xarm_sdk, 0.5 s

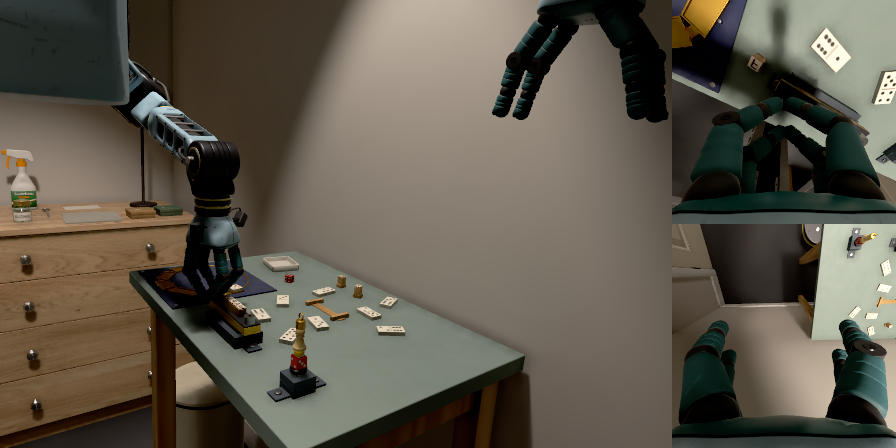R 461 -359 382, 0 0 -100, 0 100 0, 112, tips 19 -66 131, 19 66 131, -19 66 131, -19 -66 131. L 292 130 63, 0 0 -100, 50 -86 0, 1, tips 19 9 129, 19 -9 129, -19 -4 131, -19 6 130. Base. Camera 7 -599 343, 58 79 -20, 81 -58 6
right.set_servo_cartesian([461.4, -359.0, 381.7, 180.0, -0.1, 180.0])
right.set_gripper_position(850)
right.move_thumb(18.6, -65.9, 131.1)
right.move_index(18.6, 65.7, 131.2)
right.move_middle(-18.6, 65.7, 131.2)
right.move_ring(-18.6, -65.7, 131.2)
left.set_servo_cartesian([292.0, 130.3, 62.7, 180.0, -0.3, 30.3])
left.set_gripper_position(9)
left.move_thumb(18.6, 8.7, 128.6)
left.move_index(18.6, -8.7, 129.1)
left.move_middle(-18.6, -3.9, 130.6)
left.move_ring(-18.6, 6.5, 130.4)
base.move(0.0, 0.0, 0.0)

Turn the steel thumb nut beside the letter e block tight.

right.set_servo_cartesian([461.9, -359.0, 381.4, 179.9, -0.1, 180.0])
left.set_servo_cartesian([290.1, 144.0, 56.9, 180.0, 0.0, -13.6])
left.set_gripper_position(0)
left.move_thumb(18.5, -3.9, 121.9)
left.move_index(18.6, 14.5, 115.3)
left.move_middle(-18.6, 23.7, 112.1)
left.move_ring(-18.6, -20.2, 112.8)
